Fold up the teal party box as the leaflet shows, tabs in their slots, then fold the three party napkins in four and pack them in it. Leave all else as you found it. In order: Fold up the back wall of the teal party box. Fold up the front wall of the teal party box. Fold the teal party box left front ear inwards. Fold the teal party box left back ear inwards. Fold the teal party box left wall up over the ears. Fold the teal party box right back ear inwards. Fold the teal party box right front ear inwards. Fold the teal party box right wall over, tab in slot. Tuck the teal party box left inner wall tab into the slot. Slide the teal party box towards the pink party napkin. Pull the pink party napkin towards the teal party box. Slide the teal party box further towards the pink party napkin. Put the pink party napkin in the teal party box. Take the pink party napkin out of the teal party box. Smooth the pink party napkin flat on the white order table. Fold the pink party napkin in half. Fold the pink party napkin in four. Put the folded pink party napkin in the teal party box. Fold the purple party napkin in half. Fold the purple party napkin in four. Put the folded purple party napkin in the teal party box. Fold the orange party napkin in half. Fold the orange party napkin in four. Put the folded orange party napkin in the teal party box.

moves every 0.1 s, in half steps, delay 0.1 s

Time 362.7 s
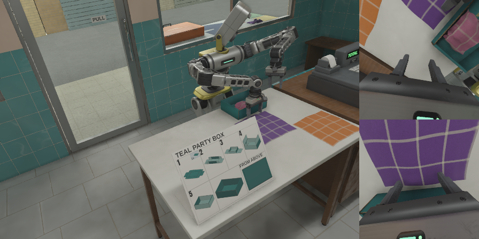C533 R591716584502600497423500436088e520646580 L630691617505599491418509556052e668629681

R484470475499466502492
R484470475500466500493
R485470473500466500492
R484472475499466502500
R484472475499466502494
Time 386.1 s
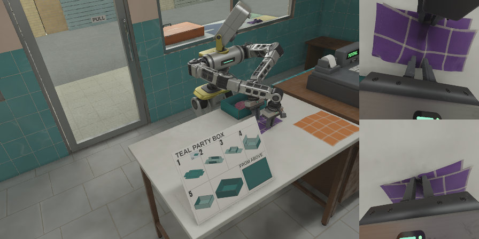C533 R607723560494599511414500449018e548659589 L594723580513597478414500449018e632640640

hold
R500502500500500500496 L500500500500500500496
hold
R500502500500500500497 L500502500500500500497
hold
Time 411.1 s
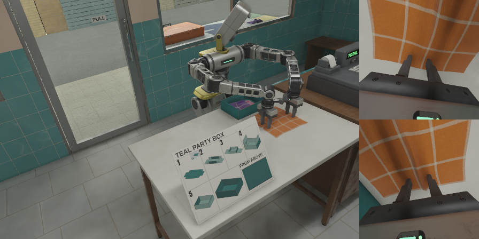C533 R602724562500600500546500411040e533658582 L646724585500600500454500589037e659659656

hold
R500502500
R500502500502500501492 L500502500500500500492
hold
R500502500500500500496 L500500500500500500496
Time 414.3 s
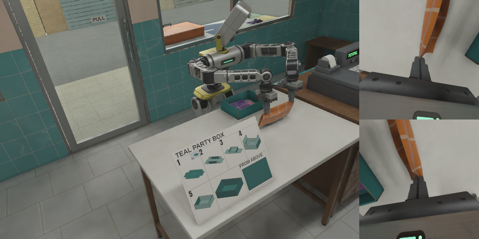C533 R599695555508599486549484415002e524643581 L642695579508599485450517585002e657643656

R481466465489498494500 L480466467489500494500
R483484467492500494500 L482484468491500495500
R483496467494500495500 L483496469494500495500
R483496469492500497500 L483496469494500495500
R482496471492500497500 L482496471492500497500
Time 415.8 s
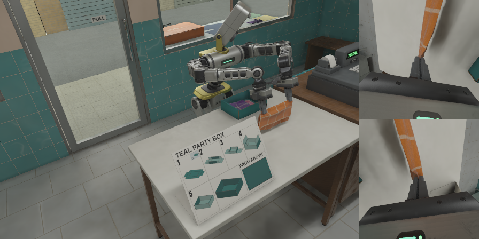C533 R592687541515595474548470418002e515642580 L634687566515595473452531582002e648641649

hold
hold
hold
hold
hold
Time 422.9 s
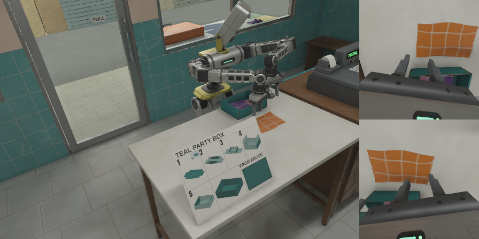C533 R587696556498600502425500434052e522642581 L620693593510597480406503466052e659638660

R513494487500532500500 L505490496496468502500
R506496492501520498500 L504494498497480500500
hold
R500500500500500500500
hold
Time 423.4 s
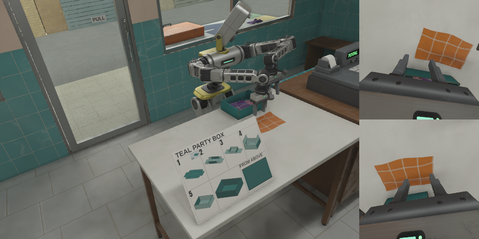C533 R589695554498600503414500449052e524642581 L621691592513597479414500449052e659637660

R503502500 L494504498
R514518505502502501500 L473522486500502500500
R527538511505504504500 L451542475500504500500
R533546513506504502500 L443552469e461520455
R535546514506504502500 L440552469497504500500e457516457
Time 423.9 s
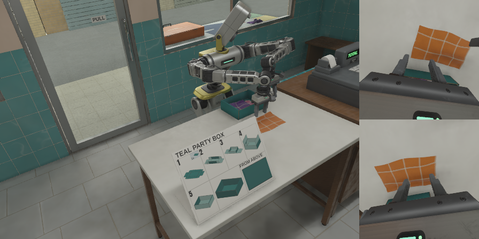C533 R593700556497600506413500450052e530646582 L613698589512597479413500451052e653640653

R532544514 L438550470
R533546516503502502500 L439552468498504499500
R533546513505504504500 L439552468
R530546513505504504500 L444552472500502500500
R518550509 L465554483499502502500
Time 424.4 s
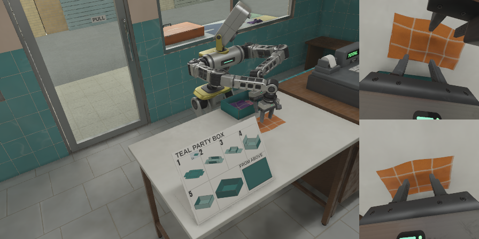C533 R602712559494599510412500453052e541653585 L597712581512597478412501453052e639648642

R508554503 L488554493
R503544500 L500542500
R500528500 L500528500
R498512499
L500504500
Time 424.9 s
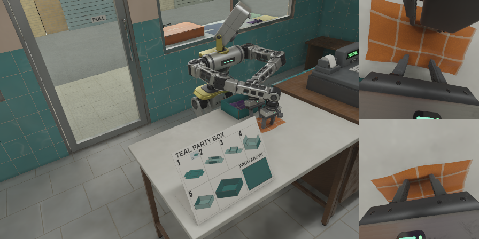C533 R604723560494599511411500454052e543659586 L594723579512597477411500454052e638654641

hold
hold
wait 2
R500502500500500500492 L500500500500500500492
hold
R500502500500500500492 L500500500500500500492
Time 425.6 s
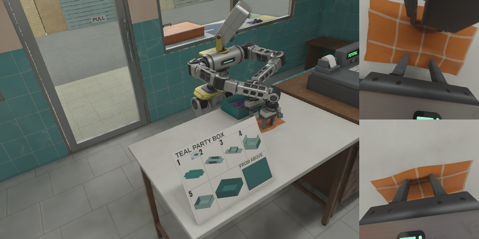C533 R604723560494599511411500454044e543659586 L594723579512597477411500454044e638654641

hold
R500500500502500501497 L501500498500500500493
hold
R500502500500500500500 L500500500
Le498494499
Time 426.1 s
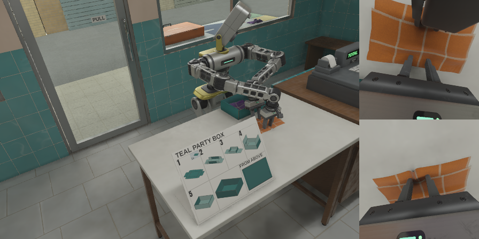C533 R604723560494599511411500454033e543659586 L594723579512597477411500454033e638654641

hold
hold
L500502500500500500503
R500502500500500500492 L500500500500500500492
L500500500500500500492
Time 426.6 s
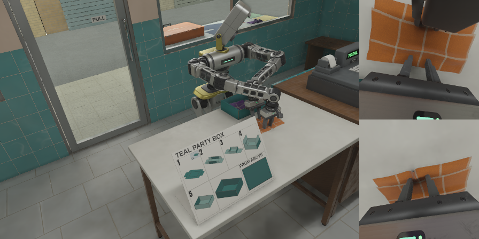C533 R604723560494599511411500454032e543658586 L594723579512597477411500454033e638653641

R500502500500500500492 L500500500500500500492
L500500500500500500492
hold
hold
L501500498500500500497
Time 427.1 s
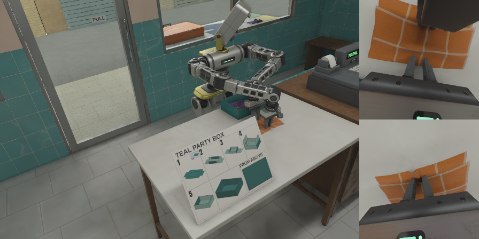C533 R604723560494599511411500453018e543658586 L594723579512597477411500454020e638653641

hold
L500500500
hold
R499502502500500500493 L500500500500500500493
hold
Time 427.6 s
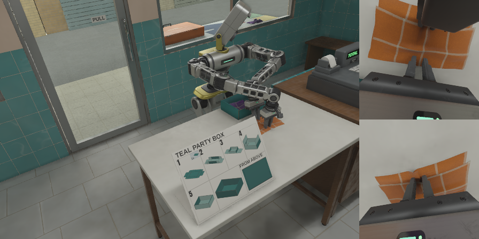C533 R604723560494599511411500453011e543658586 L594723579512597477411500454009e638653641

R498502499500500500496 L500500500500500500497
hold
R500502500502500501497 L500500500500500500497
hold
hold
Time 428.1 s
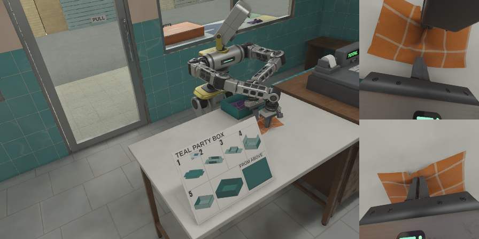C533 R604723560494599511411500453003e543658586 L594723579512597477411500454000e638653641

R498504499500500500497
hold
hold
hold
L500488500498500499511
L500478500497500498531
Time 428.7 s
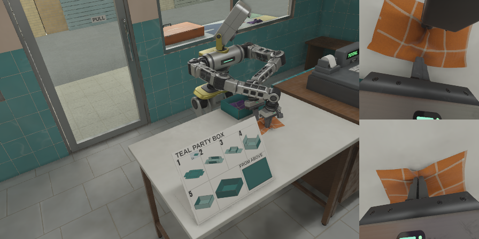C533 R604723560494599511412500453002e543658586 L594722579512596476411500454000e638652641

L501478498
L502486497500500500522
L502488494
L503492492
L505506491
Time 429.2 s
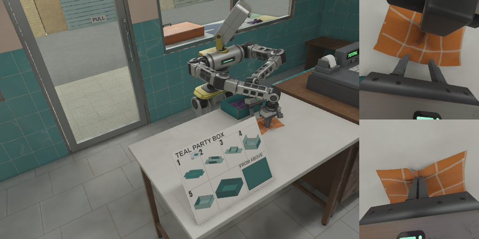C533 R604723560494599511411500453002e543658586 L594718578513596475411500454052e638650641

L505520491
L505522494
L502518497
L500514500
L500512500
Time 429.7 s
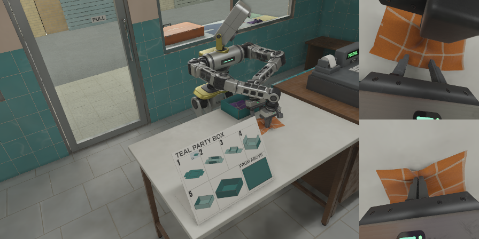C533 R604723560494599511411500453002e543658586 L595722577513596475411500454052e638653640

L500508500
hold
hold
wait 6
L500504500500500500492
hold
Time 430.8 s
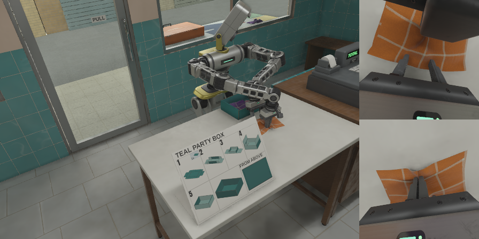C533 R604723560494599511411500453002e543658586 L595723577513596475411500454049e638654640

L500504500500500500493
hold
L501504498500500500492
hold
L500504500500500500496
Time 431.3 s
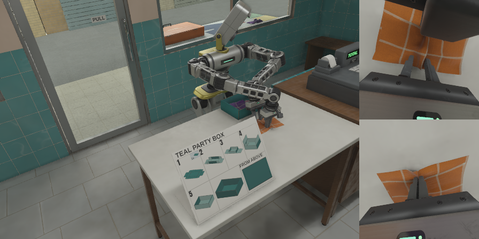C533 R604723560494599511411500453002e543658586 L595723577513596475411500454029e638654640

hold
hold
L500504500502500501492
hold
L501504498500500500494
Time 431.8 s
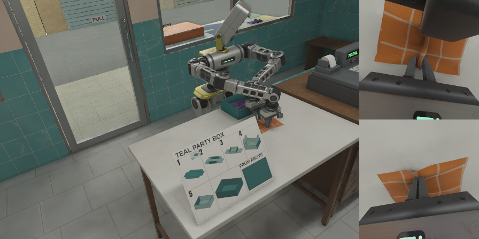C533 R604723560494599511411500453002e543658586 L595723577512596475411500454018e638654640

hold
hold
L500504500500500500495
hold
hold
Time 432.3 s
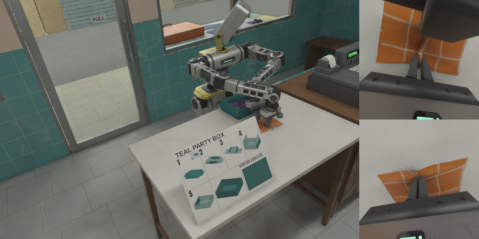C533 R604723560494599511411500453002e543658586 L595723577512596475411500454010e638654640

hold
R500500500 L500500500501500498496
R500496500 L500496500
R500494500500502500500 L501492498
R500492500 L501488498
R500486500 L500484500
